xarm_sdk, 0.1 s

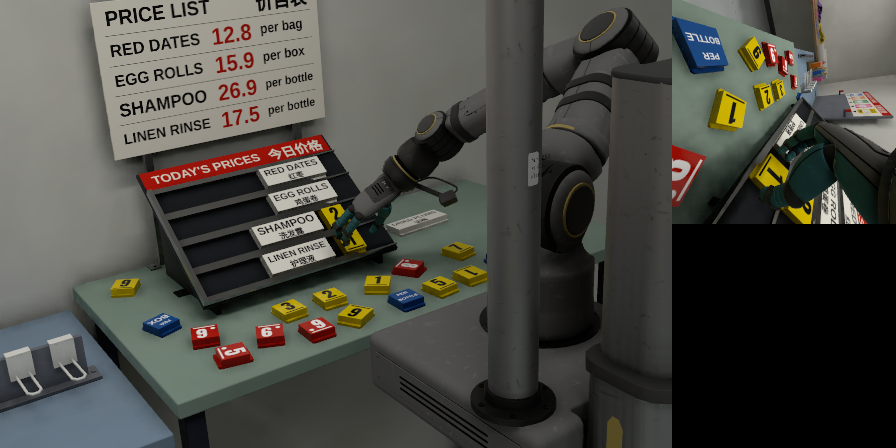R 482 -5 70, 54 0 -84, -1 100 -1, 44, tips 11 10 104, 18 66 105, 3 67 105. Base. Camera -640 706 574, 81 -48 -34, -53 -84 -7
arm.set_servo_cartesian([482.0, -5.4, 69.8, -179.6, 32.9, -179.4])
arm.set_gripper_position(467)
arm.move_thumb(11.5, 9.7, 104.3)
arm.move_index(17.8, 66.3, 105.2)
arm.move_middle(3.1, 66.8, 105.2)
base.move(0.0, 0.0, 0.0)

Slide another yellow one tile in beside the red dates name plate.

arm.set_servo_cartesian([430.8, -44.7, 76.4, -179.9, 21.9, -179.5])
arm.set_gripper_position(574)
arm.move_thumb(12.5, 6.1, 104.2)
arm.move_index(17.7, 72.7, 105.2)
arm.move_middle(3.1, 72.7, 105.1)
